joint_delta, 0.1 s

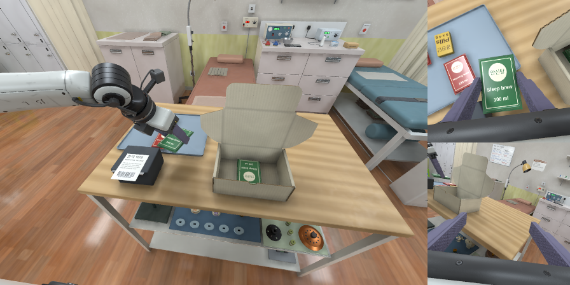R joints -40 23 70 106 -48 83 -82, 274 -465 950, 83 56 -7, 56 -82 13, 128. L joints 108 58 -105 119 -105 64 50, 521 216 923, 49 -13 -86, -26 -97 0, 72. Torso joints 294. Base. Head 11 43. Camera 151 16 1269, 72 14 -68, 19 -98 0

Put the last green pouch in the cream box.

R500501500500500500500500 L521478509590480566645496 B500500500 E499500
